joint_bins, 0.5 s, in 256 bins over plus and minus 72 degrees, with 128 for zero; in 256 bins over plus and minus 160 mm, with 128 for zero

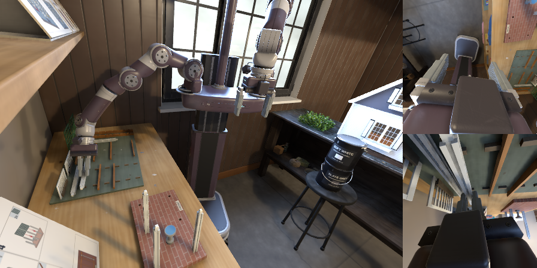R joints 73 71 45 25 54 45 48, 326 -632 896, 58 6 -81, -26 96 -12, 13. L joints -28 21 6 99 0 55 28, 414 0 1243, 0 0 -100, 0 -100 0, 94. Torso joints 897. Base. Camera 980 -281 1448, -87 17 -46, 14 98 11

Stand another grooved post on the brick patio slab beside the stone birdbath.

128 124 130 130 128 128 128 0 128 128 128 128 128 128 128 255 128 128 128 128
